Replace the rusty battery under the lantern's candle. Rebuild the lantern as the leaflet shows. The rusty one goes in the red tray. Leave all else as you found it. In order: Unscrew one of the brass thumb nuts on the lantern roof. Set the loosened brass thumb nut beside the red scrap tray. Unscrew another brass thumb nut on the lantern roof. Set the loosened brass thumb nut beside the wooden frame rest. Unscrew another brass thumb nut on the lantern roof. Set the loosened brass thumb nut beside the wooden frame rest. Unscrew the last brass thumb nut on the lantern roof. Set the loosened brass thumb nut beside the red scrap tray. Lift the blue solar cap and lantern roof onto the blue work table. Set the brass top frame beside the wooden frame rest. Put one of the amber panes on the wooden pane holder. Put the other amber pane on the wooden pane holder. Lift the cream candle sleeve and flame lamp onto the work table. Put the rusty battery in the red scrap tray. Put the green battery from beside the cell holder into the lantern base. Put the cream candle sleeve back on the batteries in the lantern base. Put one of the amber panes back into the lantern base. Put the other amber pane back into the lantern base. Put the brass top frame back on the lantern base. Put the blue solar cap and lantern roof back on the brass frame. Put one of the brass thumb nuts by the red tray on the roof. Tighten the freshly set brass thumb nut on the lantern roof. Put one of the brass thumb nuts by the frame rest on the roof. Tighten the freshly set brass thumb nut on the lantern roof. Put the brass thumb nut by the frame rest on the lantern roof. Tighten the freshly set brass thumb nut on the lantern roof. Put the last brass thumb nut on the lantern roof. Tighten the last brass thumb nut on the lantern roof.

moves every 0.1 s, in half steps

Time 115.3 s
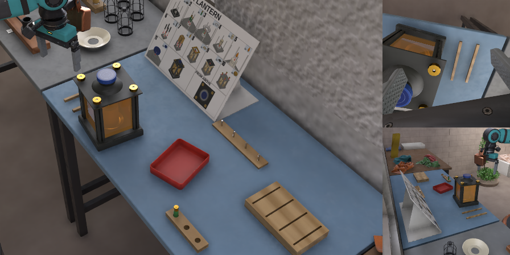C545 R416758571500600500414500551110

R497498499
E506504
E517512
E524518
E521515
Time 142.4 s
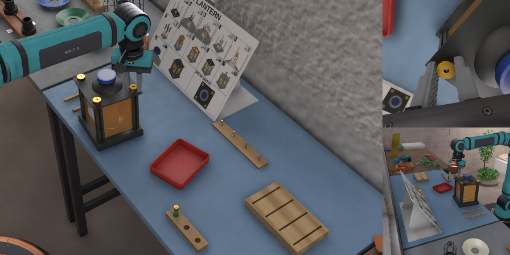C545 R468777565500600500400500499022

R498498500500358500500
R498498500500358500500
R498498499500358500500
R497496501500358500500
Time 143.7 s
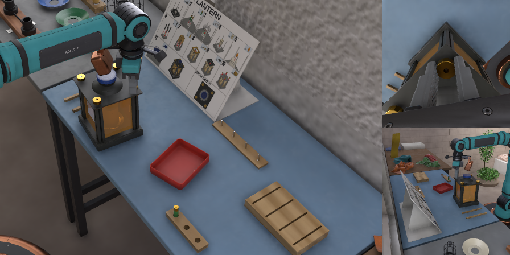C545 R468777565500600500496500400022

hold
hold
hold
R498496498500528500500
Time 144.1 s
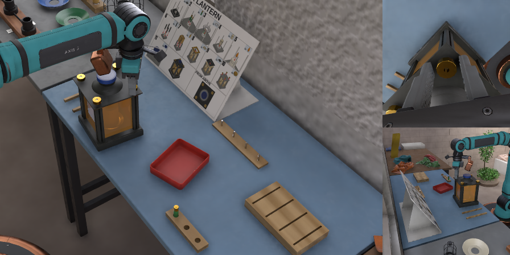C545 R468777565500600500496500400034

R498496498500572500500
R498496498500612500500
R498498498500634500500
R497498499500640500500
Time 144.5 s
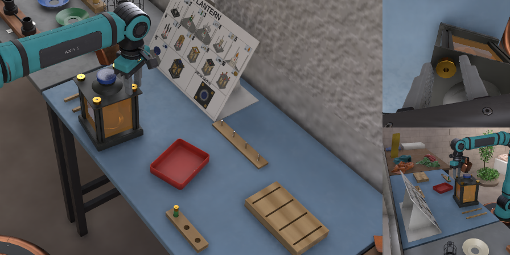C545 R468777565500600500439500420034

R499498498502642499500
R499498499501642499500
R498498499501642498500
R498498499500640500500
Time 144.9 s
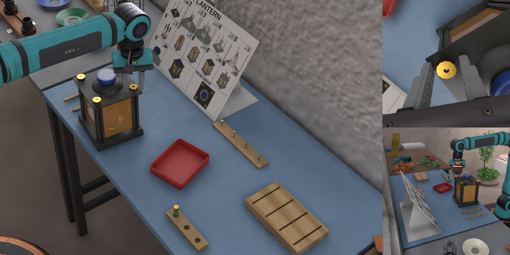C545 R468777565500600500401500490034

R498498500500640500500
R498498500502640500500
R498496498502642500500
R497496499500642500500
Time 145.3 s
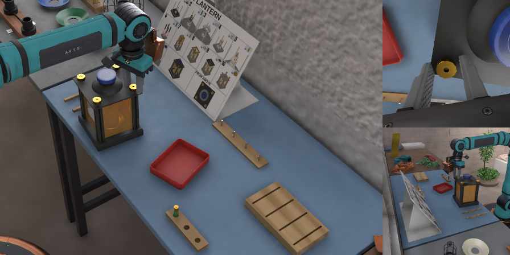C545 R468777565500600501424500565034

R497496499500642500500
R497498500500642500500
R496498500500642500500
R496498499500642500500
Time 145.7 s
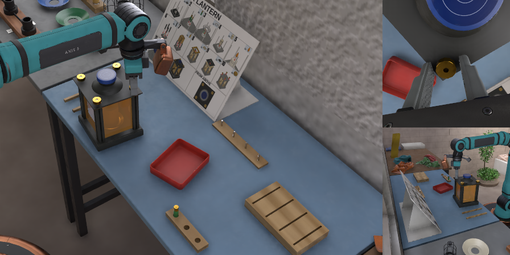C545 R468777565500600501496499600034

R498498500500640500500
R498498498500640500500
R498498499500640500500
R497498499500642500500
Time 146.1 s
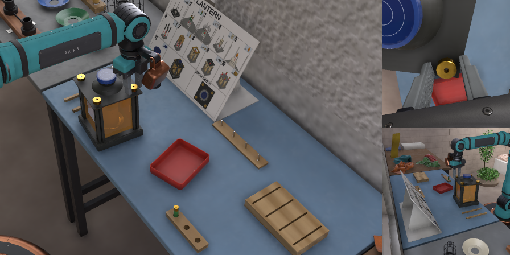C545 R468777565500600501570499572034

R497496500498642501500
R498496499499642502500
R498498499499616502500
R498498499500574500500
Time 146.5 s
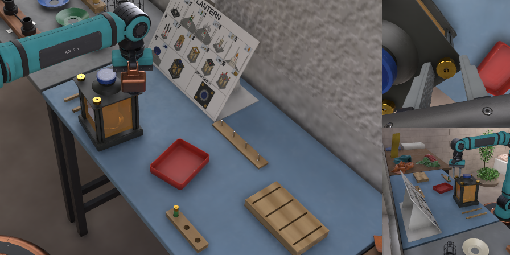C545 R468777565500600500600500504034

hold
hold
hold
hold
R498498498500500500466
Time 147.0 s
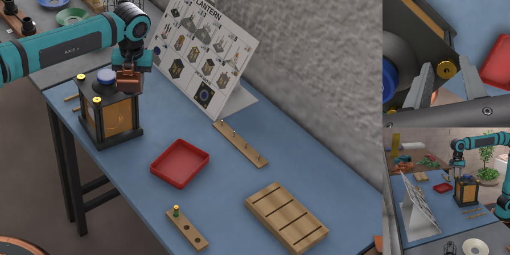C545 R468777565500600500600500496034

hold
hold
hold
R498498498500492500500
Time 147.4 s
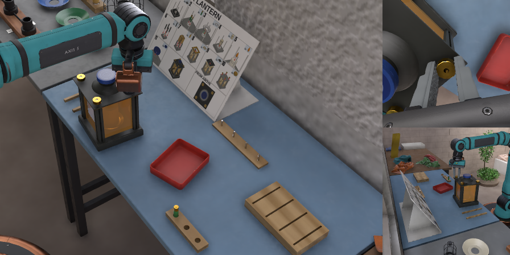C545 R468777565500600500600500496022

R498498498500454500500
R498498498500410500500
R498496498500376500500
R498496500500364500500
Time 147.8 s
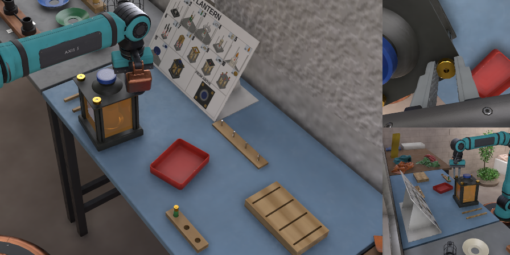C545 R468777565500600500594500535022

R498496499500360500500
R498496499501360498500
R499496499501358499500
R499496498502358499500
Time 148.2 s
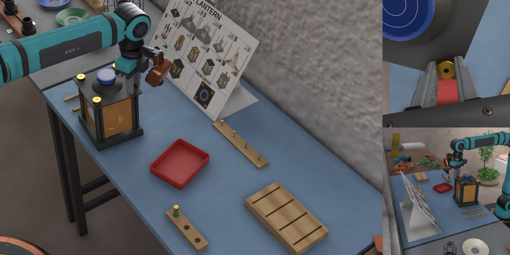C545 R468777565500600500539500592022

R497496499500358500500
R498496500500358498500
R498496500500358498500
R498496500500358498500
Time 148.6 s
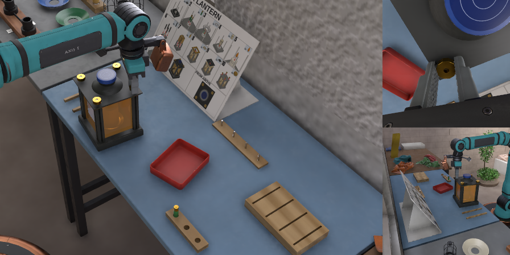C545 R468777565500600500460500591022

R498496499500360500500
R498496499500360500500
R497494500500358500500
R498494501502358499500
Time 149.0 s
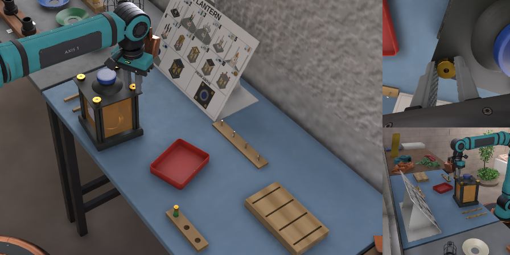C545 R468777565500600500406500534022

R498494501502358499500
R498494500502358500500
R498494500500358500500
R498494499500358500500
